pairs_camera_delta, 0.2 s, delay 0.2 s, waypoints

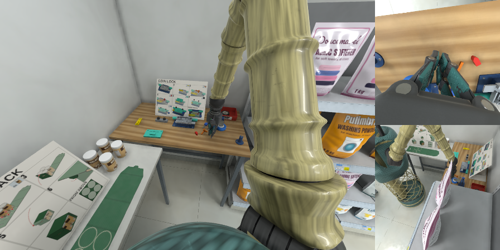R 163 46 826, 1 79 61, -84 -32 43, 7. Base. Head -30 38. Camera 601, 0 -79 -62

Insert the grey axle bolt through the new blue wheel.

position x=+0 y=-30 z=-24 rotation rx=+0.1 ry=+0.0 rz=+0.0 grip=-7 | base forward=+0 left=+0 turn_left=+0.0 | head pan=+0.7 tilt=-0.4
